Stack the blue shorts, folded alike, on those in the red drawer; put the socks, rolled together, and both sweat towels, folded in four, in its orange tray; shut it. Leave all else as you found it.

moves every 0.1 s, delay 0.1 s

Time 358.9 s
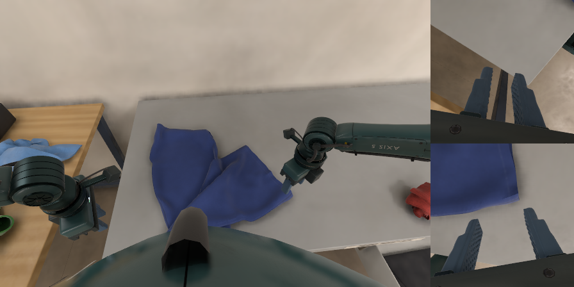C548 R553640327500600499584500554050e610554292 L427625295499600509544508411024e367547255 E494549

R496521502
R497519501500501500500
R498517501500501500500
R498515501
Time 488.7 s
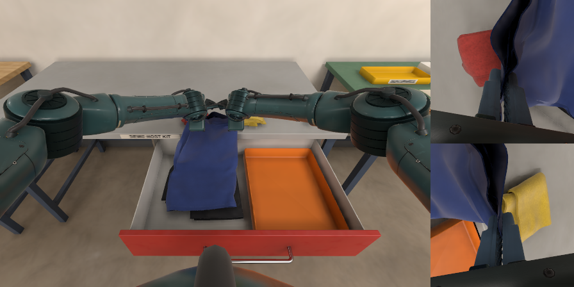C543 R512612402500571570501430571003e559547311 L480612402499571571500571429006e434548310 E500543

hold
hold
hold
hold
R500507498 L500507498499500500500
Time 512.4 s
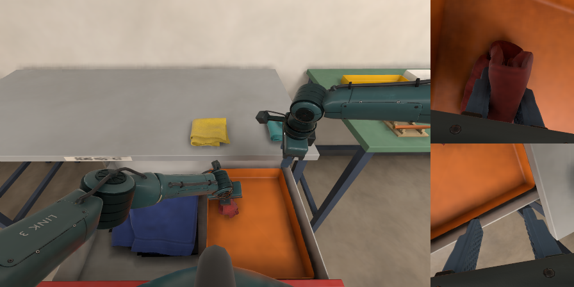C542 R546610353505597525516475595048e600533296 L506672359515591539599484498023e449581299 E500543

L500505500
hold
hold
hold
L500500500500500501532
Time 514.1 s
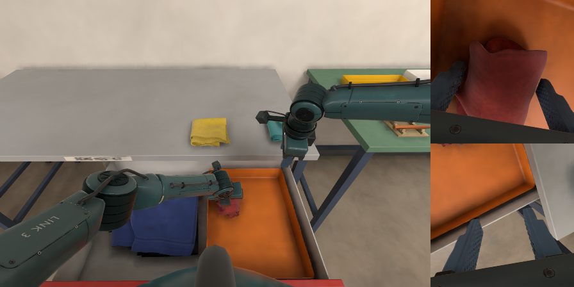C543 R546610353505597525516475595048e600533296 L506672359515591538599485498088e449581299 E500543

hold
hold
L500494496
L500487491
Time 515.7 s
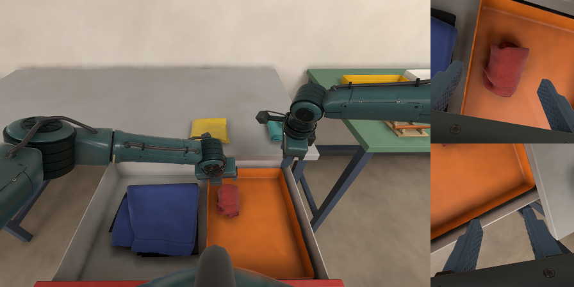C542 R546610353505597525516475595048e600533296 L495633354509592538600491500088e426555308 E500543

L480467507501500502500
L480469511502500502500
L479471516503499501500
L477473522503500501500
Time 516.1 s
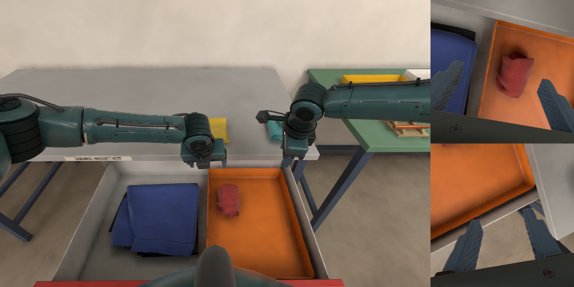C542 R546609353505597525516475595048e600533296 L486618359507591540600493500088e417547307 E500543

L476476526503500501500e487485497
L477478526503499501500e489486497
L486487516e494492498
L495495506501500500500
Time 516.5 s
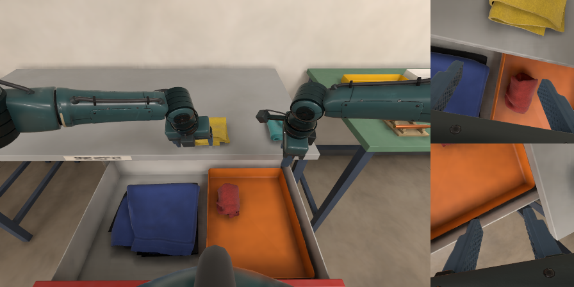C543 R546609353505597525516475595048e600533296 L477609368505590543600494500088e413542306 E500543

hold
hold
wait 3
L501501500
hold
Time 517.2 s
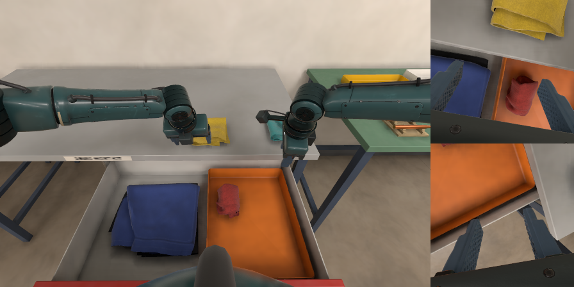C542 R546609353505597525516475595048e600533296 L477609368506590544600494500088e413542306 E500543

hold
hold
L500497516502499499474
L500495532504499497500
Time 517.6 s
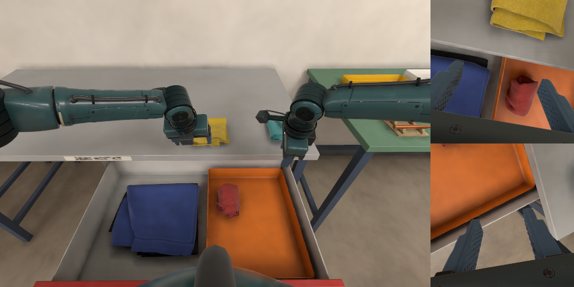C542 R546609353505597525516475595048e600533296 L477609371506589545600494500084e414542307 E500543

L499495538505499496500
L499495538505499496500
L500495537505499496500e515502504
L500495538506499496500
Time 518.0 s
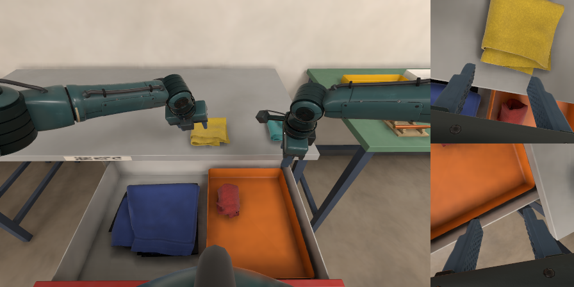C543 R546609353505597525516475595048e600533296 L477607388510585551599488501062e419545308 E500543

L499494538506499496500
L499495535505499496500
L499497522
hold
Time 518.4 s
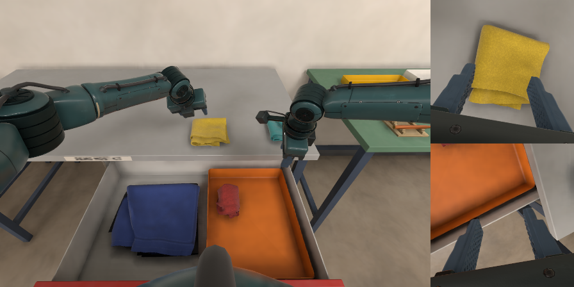C543 R546610353505597525516475595048e600533296 L476605401513581557599483501062e427548309 E500543

L500499500501500500500
hold
hold
L500501500
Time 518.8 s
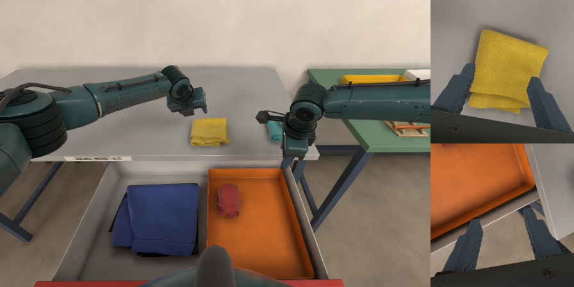C543 R546610353505597525516475595048e600533296 L476605401513581557599483501062e427548309 E500543

R500505500e500505500 L500505500e501504501
R500513500e500513500 L500513500e501513501
R500521500e500520500 L501520500e501520500
R500523500e500521501 L500524500e501521500
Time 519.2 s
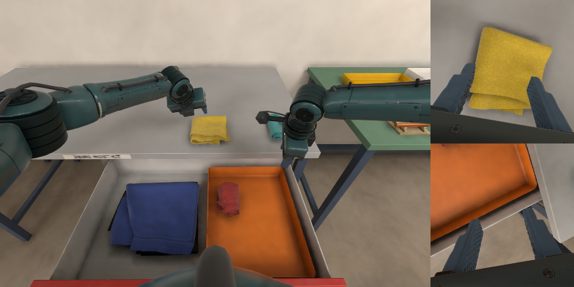C543 R546611353505597525516475595048e600534296 L476606401513581557599483501062e427548309 E500543

R500519500e500517500 L500519500e501517500
R500516500e500515500 L500515500e500515500
R500515500e500516500 L500515501e500515500
R500517500e500518500 L500518500e500518500
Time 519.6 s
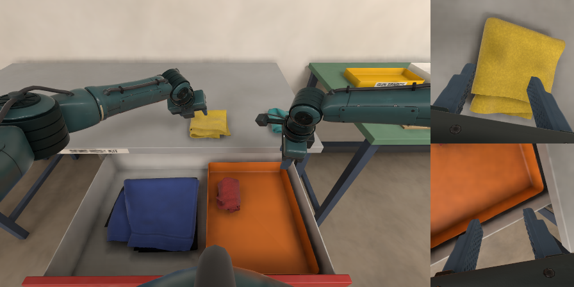C542 R546611353505597525516475595048e600534297 L476607401513581557599483501062e427549310 E500543

R500515500e500516500 L500514500e499516500
Re501511499 L500507500e499510500
R500501500
hold
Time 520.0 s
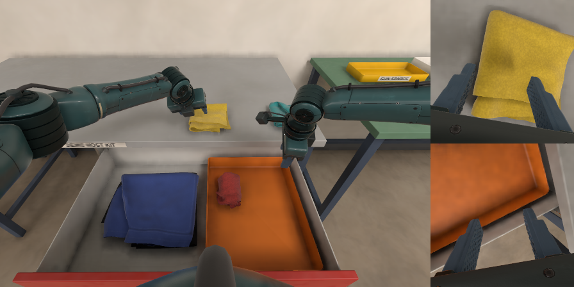C543 R546610353505597525516475595048e600534296 L476605402513581557599483501062e427548310 E500543

hold
hold
L499505503
L499509505
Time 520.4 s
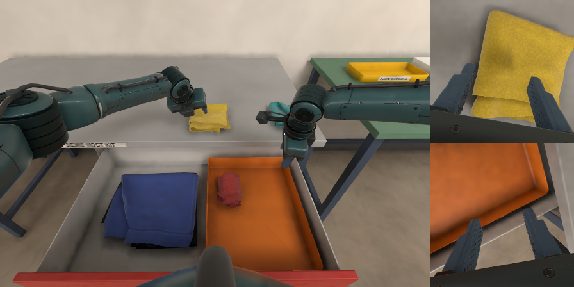C542 R546610353505597525516475595048e600534296 L476606402513581557599483501062e428549310 E500543

L499511506
L498511506
L499511506
L499509506
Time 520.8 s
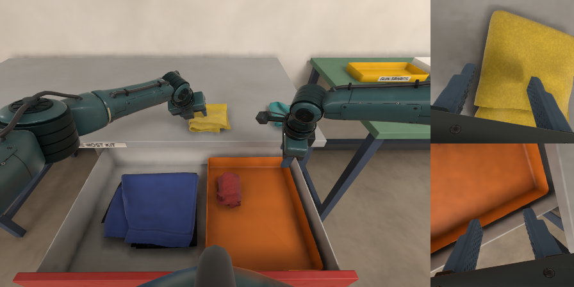C542 R546610353505597525516475595048e600534296 L475611405513581557599483501062e431552310 E500543

L499505504
hold
hold
hold
hold
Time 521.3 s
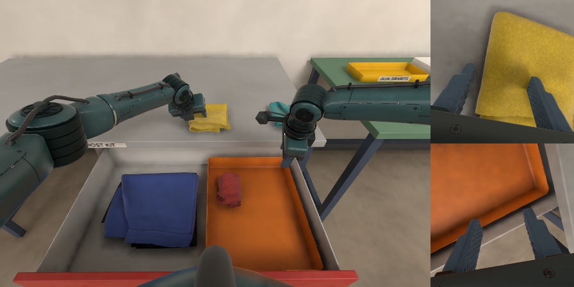C542 R546610353505597525516475595048e600534296 L475612406513581557599483501062e433553310 E500543

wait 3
L500502501
L500506501500499499500
L501508501
L501506501
L501505500
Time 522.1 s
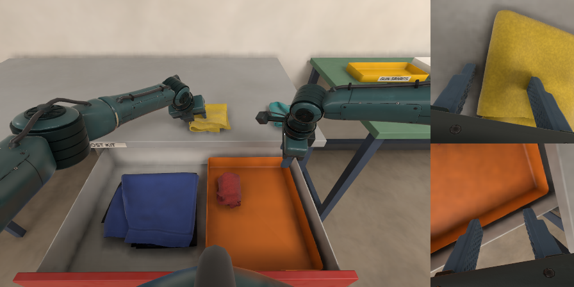C542 R546610353505597525516475595048e600534296 L475614406514581558598482502062e434554310 E500543

hold
hold
hold
hold
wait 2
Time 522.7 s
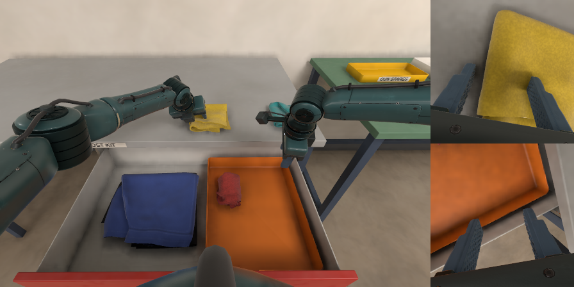C542 R546610353505597525516475595048e600534297 L475614406513581558598483502062e434554310 E500543

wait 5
L501505500500500500474
hold
hold
hold
hold
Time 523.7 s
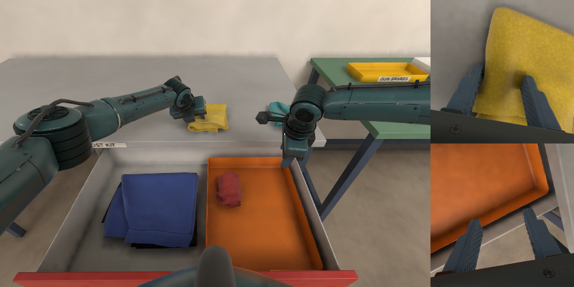C542 R546610353505597525516475595048e600534296 L476614406514580558598482502037e434555310 E500543

L497504499499500500500
hold
L498505499
hold
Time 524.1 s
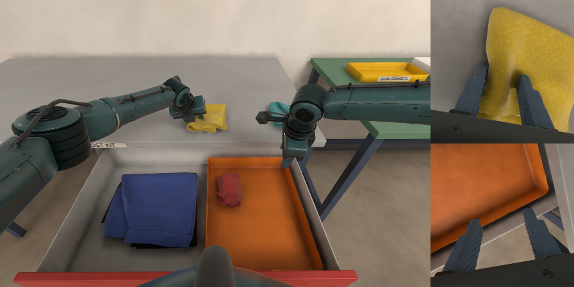C542 R546610353505597525516475595048e600534296 L475615406514580558598481502036e434555310 E500543

hold
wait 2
L499505500499500501490
L499505500499500501490
L498505499499500501490
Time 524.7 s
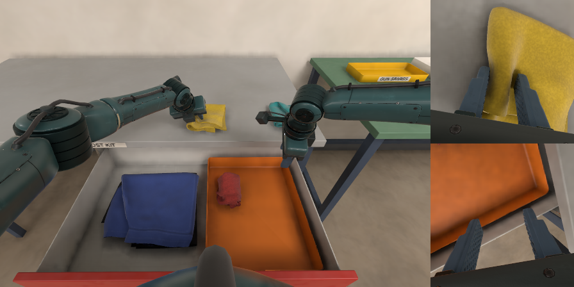C542 R546610353505597525516475595048e600534296 L476614407515580558598481501027e434555310 E500543

L497506499499500501490
L496506499499500501490
L497506499499500502490
L497507499499500502492
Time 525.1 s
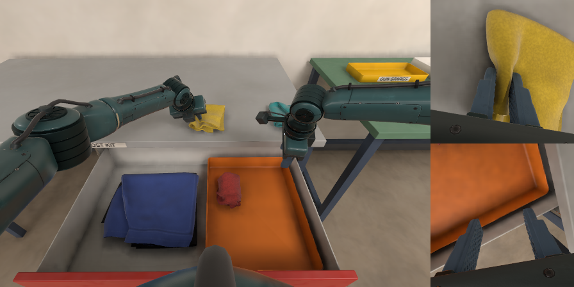C542 R546610353505597525516475595048e600534297 L476614406515580558598481501015e434555310 E500543

L497507499499499501493
L497506499499499501493
L497506499499500501493
hold
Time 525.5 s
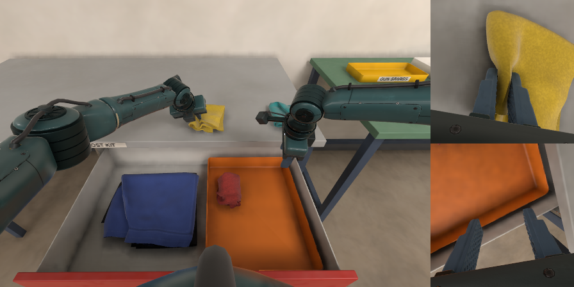C542 R546610353505597525516475595048e600534297 L476614406515580559598481501013e434554310 E500543

L497506499
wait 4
L498499499498500502500
L498493498
L501488498498500502500
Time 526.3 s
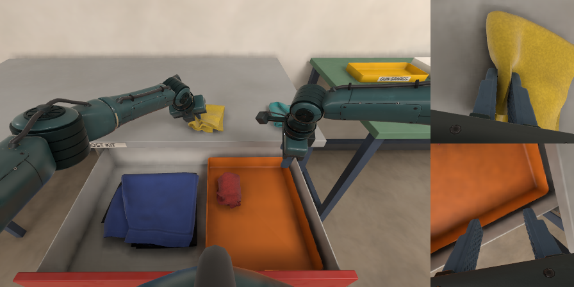C542 R546610353505597525516475595048e600534296 L476612406514580558598482501013e433553310 E500543

L503483498
L505480496499501501500
L505478495500503501500
L507476494500504500500
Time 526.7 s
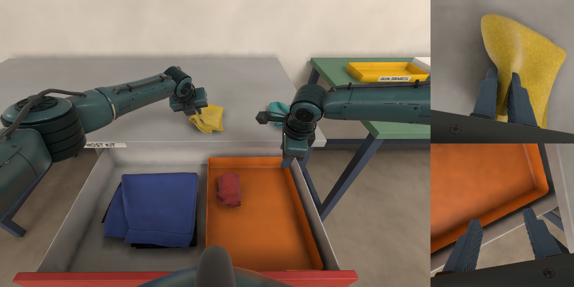C543 R546610353505597525516475595048e600534296 L477605405513582556599484500013e432549310 E500543

L509474493500505500500
L510473491500506500500
L511471489500505500500
Re500501500 L513468487500505500500e494481500
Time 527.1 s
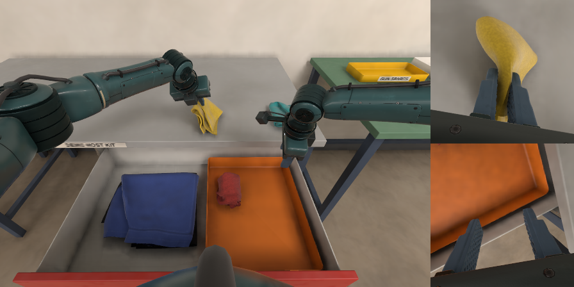C543 R546610353505597525516475595048e600534296 L481593401517581555598484493012e428543310 E500543

L513468487500505501500
L508481492500504501500
L503494497500502500500
L501501500
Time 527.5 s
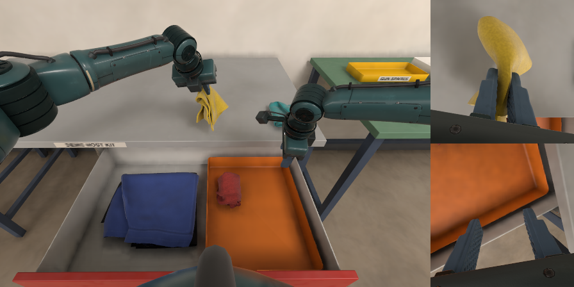C542 R546610353505597525516475595048e600534296 L485582397519582554598484489012e427538310 E500543

hold
hold
hold
hold
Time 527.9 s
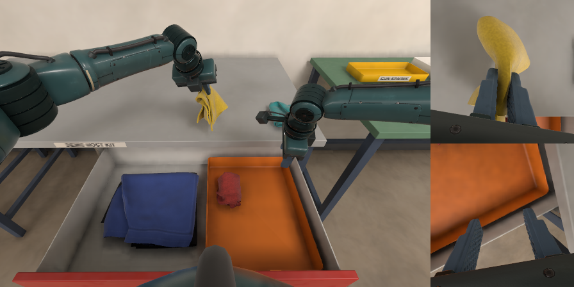C543 R546610353505597525516475595048e600534296 L485583397520582554598484489012e427538310 E500543

hold
L500500500500502500500
hold
hold
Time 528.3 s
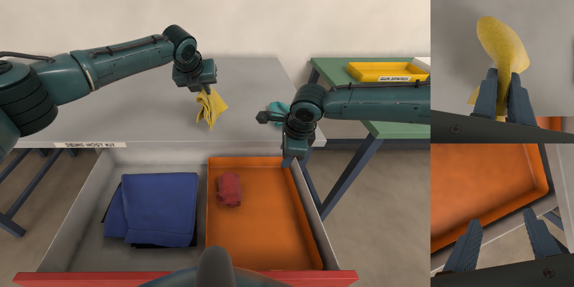C543 R546610353505597525516475595048e600534296 L485583397520582554598484488012e427538310 E500543

hold
hold
hold
hold
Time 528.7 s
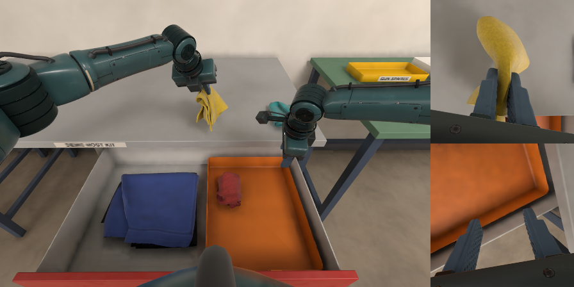C543 R546610353505597525516475595048e600534296 L485583397520582554598484488012e427538310 E500543

hold
hold
hold
hold
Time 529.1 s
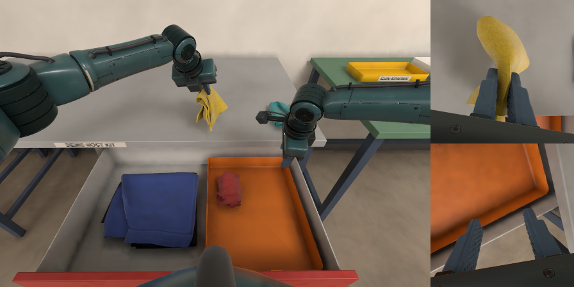C543 R546610353505597525516475595048e600534296 L485583397520582554598484488012e427538310 E500543

hold
R506492502501504502500 L506500483498500498500
R513485504502508504500 L513501466496500496500
R515482505503510504500 L515501460496501495500
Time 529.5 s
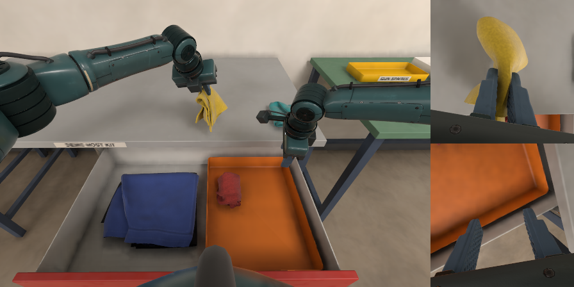C543 R548608353504597526521474594048e603533294 L488583392522582553598482489012e423538309 E500543

R514484506503510504500 L515503462495501495500e485496496
R513485507502509504500e508494491 L516505463494500495500e489498498
R513485507502509504500 L518505463495500495500e492503498
R513485508503510504500 L518506464495501495500e493503498
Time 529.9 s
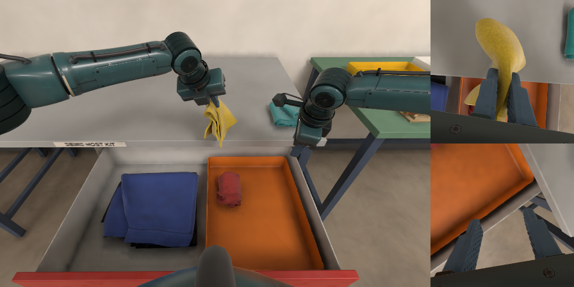C543 R554600356502596529536472589048e607530290 L495584375527584547596474490012e418537308 E500543

R512486508503510504500 L517506465495501494500e495504499
R512488508502510504500 L518507466495500494500e496505499
R511489509502509504500 L519507467495500494500e499506500
R511490510503510504500 L520508467495500494500e500505500
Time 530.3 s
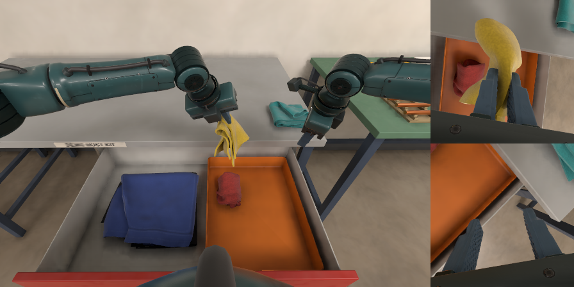C542 R560594360500595532551472581048e610529288 L503587360534584541594466492012e416539307 E500543

R511490510503511505500 L521508467495500494500e502507501
R512490511503512505500 L522509467495501493500e504510501
R512490513503512505500 L524510466495501492500
R511492513502512505500 L525513466495501492500
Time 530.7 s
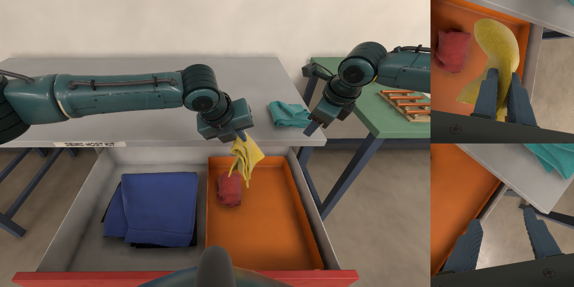C542 R565589365499593537566473570048e611529286 L513590345542584535590457494012e418542308 E500543

R511492514502513506500 L526513467495500491500
R510493515503513506500 L526515468495500491500
R509494515503512505500 L525516471496500492500
R507495515503512505500 L524517474496500492500
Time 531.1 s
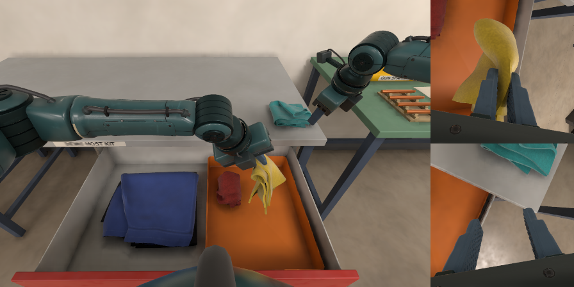C542 R569586371498592540581477555048e611529286 L524597331552580529585447497012e423550309 E500543

R505496514503513505500e496497504 L523517478495501491500
R503497514503513505500 L521518483496501492500
R500498513503513506500 L518518488497501493500
R498500513504513507500 L516520490497501492500e507518496
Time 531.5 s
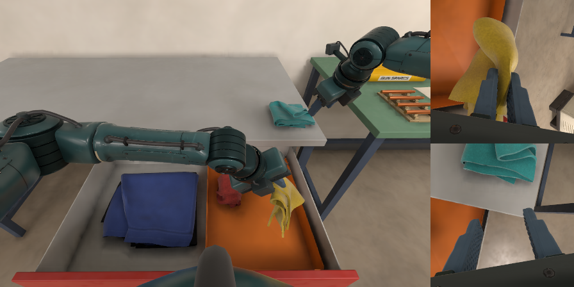C542 R571584377499590544591483537048e609529289 L534606322560576524578438500012e428560307 E500543

R497500513504513507500 L515521492498501492500e506519495
R495500512504514508500 L514522493499502493500e506523493
R493500512504514508500 L514523494498502493500
R491500512504513507500 L513524495498501493500
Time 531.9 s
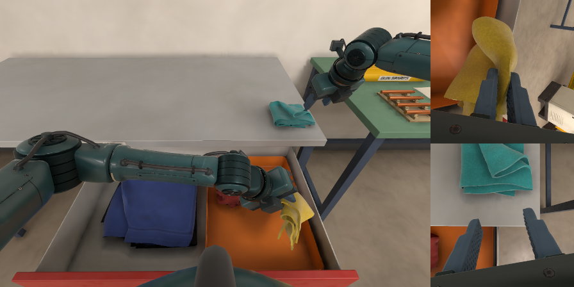C543 R570584383499587549598492516048e606531291 L541615319568570520572430500012e430569305 E500543

R490500511504512507500 L510523497498501493500
R494500507502508504500 L506514499499501495500
hold
hold
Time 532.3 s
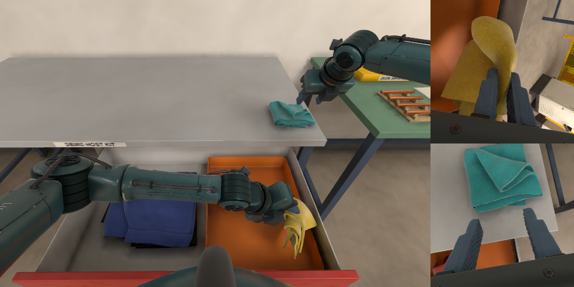C543 R566584387500585553600500501048e604531293 L545624318573566518567425500012e432575302 E500543

hold
hold
hold
hold
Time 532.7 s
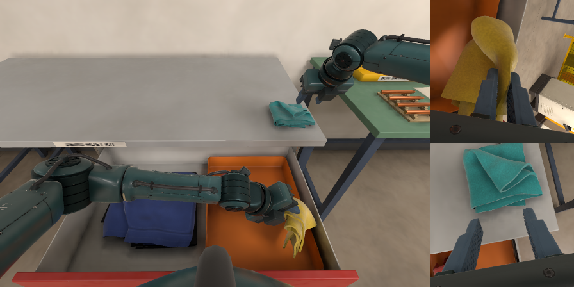C543 R566584387500585553600500501048e604531293 L545623318573566518567426500012e432575302 E500543

hold
hold
hold
hold
